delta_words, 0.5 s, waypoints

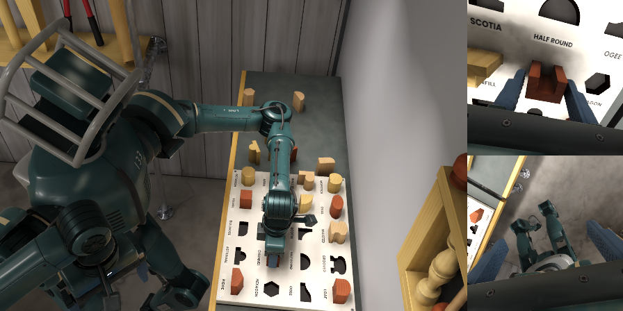R -204 756 361, 0 100 0, -77 0 -63, 110. L 109 1066 626, 1 100 0, -10 0 -100, 54. Base. Camera 1124, 0 74 67, 100 -1 0

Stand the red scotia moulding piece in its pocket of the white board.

R right 0 L right 1 up 47 away 6 B500500500
